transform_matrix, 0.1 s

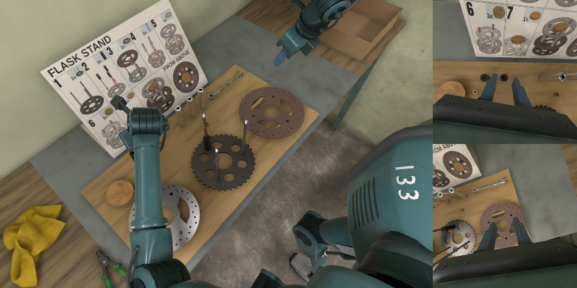R 460 -270 212, 37 -4 -93, -10 -99 0, 36. L 620 123 109, 49 -10 -87, -21 -98 0, 32. Base. Camera 186 280 724, 38 -37 -85, -74 -67 -3
right matrix: 0.923 -0.101 0.370 0.460 -0.093 -0.995 -0.039 -0.270 0.372 0.001 -0.928 0.212; gripper: 0.036
left matrix: 0.845 -0.210 0.491 0.620 -0.183 -0.978 -0.103 0.123 0.502 -0.003 -0.865 0.109; gripper: 0.032
base: 0.000 0.000 0.000

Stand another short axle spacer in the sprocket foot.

left matrix: 0.845 -0.211 0.491 0.625 -0.184 -0.977 -0.103 0.122 0.502 -0.003 -0.865 0.091
